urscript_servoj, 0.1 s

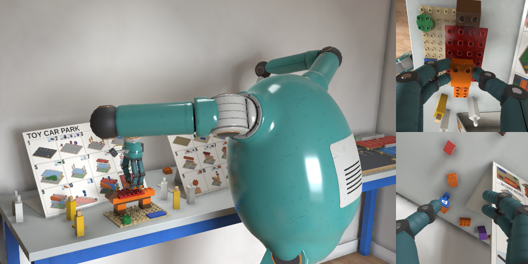R joints 55 110 -54 97 109 -75 -104, 378 -548 206, 0 1 -100, -32 95 1, 58, tips 0 -38 145, 12 37 147, -12 37 147. L joints 85 57 -73 104 -97 82 47, 472 163 113, 1 0 -100, 95 -31 1, 28, tips 0 22 146, 12 -23 147, -12 -23 147. Torso joints 454. Base. Camera -663 1362 714, 57 -79 -25, -81 -59 3
servoj([0.9594, 1.9285, -0.9385, 1.6945, 1.8958, -1.3009, -1.8133]) # right
rq_move(139) # right
set_thumb([0.000, -0.038, 0.145]) # right
set_index([0.012, 0.037, 0.147]) # right
set_middle([-0.012, 0.037, 0.147]) # right
servoj([1.4894, 0.9923, -1.2789, 1.8083, -1.6959, 1.4342, 0.8290]) # left
rq_move(199) # left
set_thumb([0.000, 0.022, 0.146]) # left
set_index([0.012, -0.023, 0.147]) # left
set_middle([-0.012, -0.023, 0.147]) # left
set_torso([0.454])
set_base([0.000, 0.000, 0.0000])

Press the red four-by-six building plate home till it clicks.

servoj([0.9140, 1.8436, -0.9699, 1.5879, 1.8506, -1.2445, -1.9052]) # right
rq_move(138) # right
rq_move(229) # left
set_thumb([0.000, 0.017, 0.144]) # left
set_index([0.012, -0.018, 0.146]) # left
set_middle([-0.012, -0.018, 0.146]) # left
set_base([0.000, 0.000, -0.0005])
